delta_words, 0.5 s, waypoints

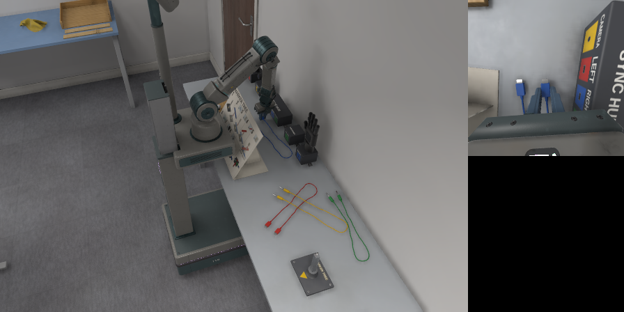R 146 1435 1697, -8 98 16, 88 0 48, 17. Base. Camera 1465, -1 72 69, 100 2 0

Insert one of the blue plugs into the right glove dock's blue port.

R right 3 up 35 near 10 tipnear 3 cw 8 tipright 1 close 16 B500500500
